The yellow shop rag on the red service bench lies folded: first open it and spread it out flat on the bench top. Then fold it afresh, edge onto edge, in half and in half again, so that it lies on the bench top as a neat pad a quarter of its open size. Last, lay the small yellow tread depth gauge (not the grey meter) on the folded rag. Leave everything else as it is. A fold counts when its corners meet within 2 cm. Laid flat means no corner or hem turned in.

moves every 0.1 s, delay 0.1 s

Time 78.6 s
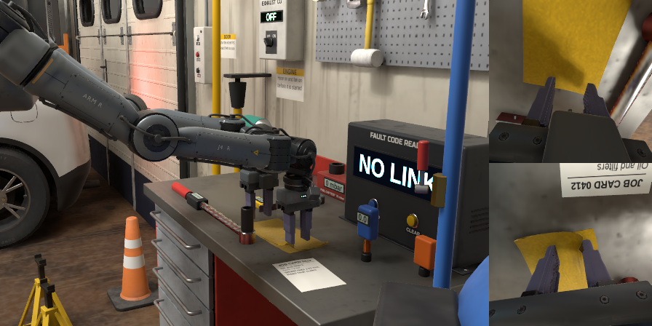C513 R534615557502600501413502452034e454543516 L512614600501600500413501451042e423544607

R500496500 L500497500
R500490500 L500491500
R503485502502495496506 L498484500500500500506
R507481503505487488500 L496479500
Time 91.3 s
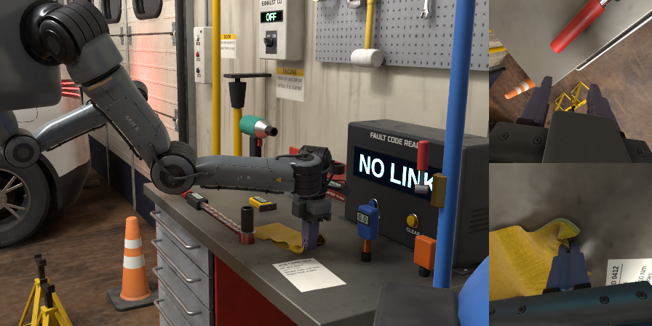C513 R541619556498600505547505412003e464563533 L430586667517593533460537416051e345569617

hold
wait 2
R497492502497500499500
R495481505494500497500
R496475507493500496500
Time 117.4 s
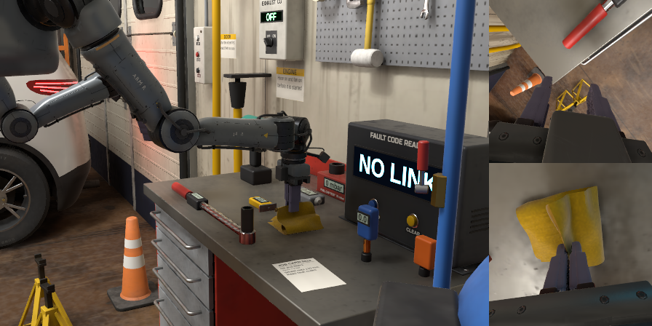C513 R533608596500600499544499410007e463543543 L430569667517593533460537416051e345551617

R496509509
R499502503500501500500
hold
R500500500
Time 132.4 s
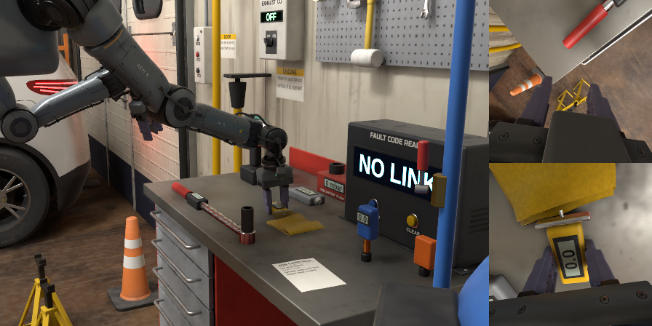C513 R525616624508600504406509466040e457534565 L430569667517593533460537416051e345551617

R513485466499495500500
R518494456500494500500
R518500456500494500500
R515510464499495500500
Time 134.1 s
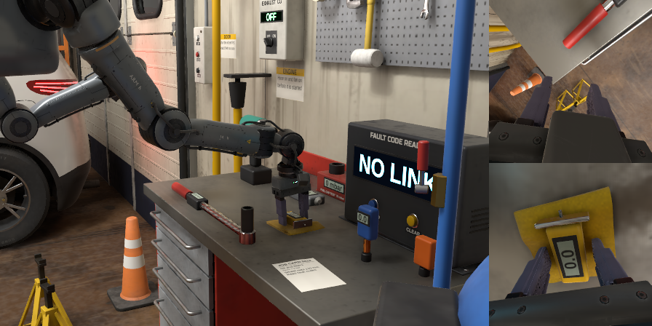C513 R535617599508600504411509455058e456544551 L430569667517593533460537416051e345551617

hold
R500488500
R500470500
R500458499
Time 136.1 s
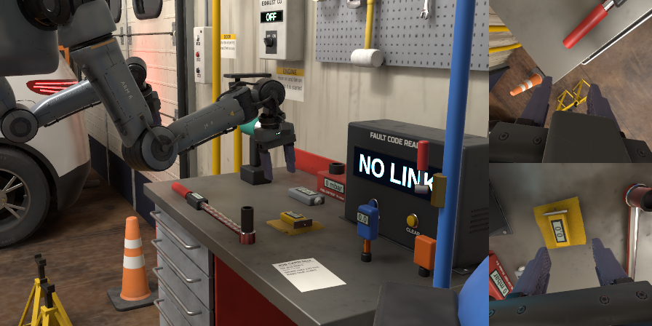C513 R525582590515598508412517455058e451552531 L430569667517593533460537416051e345551617

hold
hold
hold
hold
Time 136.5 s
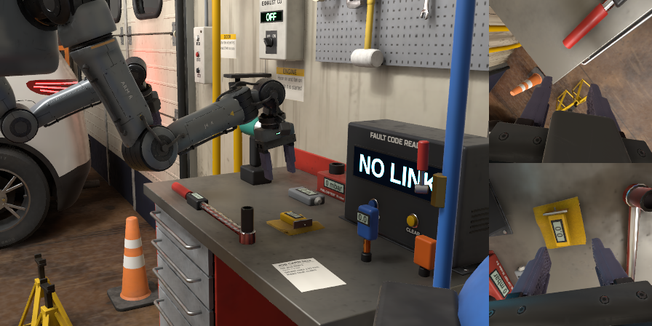C513 R525582590515598508412517455058e451552531 L430569667517593533460537416051e345551617

done
